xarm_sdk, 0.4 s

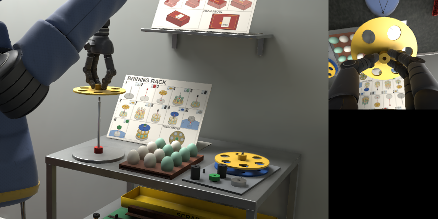R 545 224 1082, 0 0 -100, -30 95 0, 19, tips 0 -21 176, 15 20 177, -15 21 178. Base. Camera -305 -1405 1358, 56 80 -20, 82 -57 4
arm.set_servo_cartesian([544.5, 224.1, 1082.0, 179.8, 0.2, -162.6])
arm.set_gripper_position(106)
arm.move_thumb(0.0, -21.0, 176.1)
arm.move_index(15.2, 20.0, 177.5)
arm.move_middle(-15.2, 21.1, 178.0)
base.move(0.0, 0.0, 0.0)

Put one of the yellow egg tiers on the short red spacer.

arm.set_servo_cartesian([544.8, 224.5, 1074.9, 179.1, 0.7, -161.4])
arm.set_gripper_position(23)
arm.move_thumb(0.0, -10.5, 172.5)
arm.move_index(15.2, 12.5, 175.3)
arm.move_middle(-15.2, 11.4, 175.0)
